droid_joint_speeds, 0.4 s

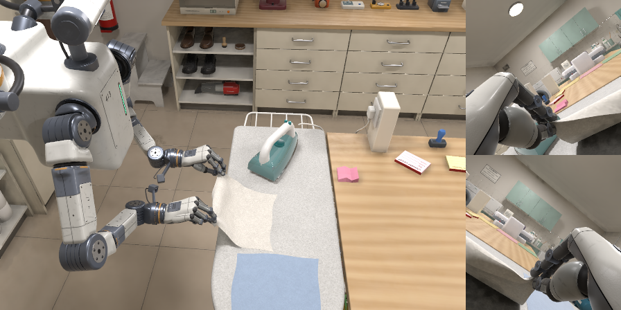R joints 13 44 -90 108 -78 -80 114, 355 -99 973, 78 6 -62, 62 5 78, 0, tips 13 38 125, 24 49 125, 6 49 126, -10 42 57, -22 42 51. L joints -24 25 -41 108 -99 -49 109, 360 103 974, 77 3 -64, -64 -3 -77, 0, tips 16 -36 125, 24 -48 125, 7 -49 126, -10 -42 56, -22 -42 51. Torso joints 742. Camera 507 -838 1875, -9 75 -66, 100 10 -2

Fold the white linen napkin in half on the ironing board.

[0.22, 0.21, 0.13, 0.58, 0.30, 0.06, -0.42, 1.00, 0.000, 0.000, 0.000, 0.000, 0.000, 0.000, 0.000, 0.000, 0.000, -0.001, 0.003, -0.003, 0.000, 0.000, 0.000, 0.00, -0.04, 0.17, 0.57, 0.50, 0.19, -0.75, 1.00, 0.000, 0.000, 0.000, 0.000, 0.000, 0.000, 0.000, 0.000, 0.000, 0.000, 0.000, 0.000, 0.000, 0.000, 0.000, 0.001]
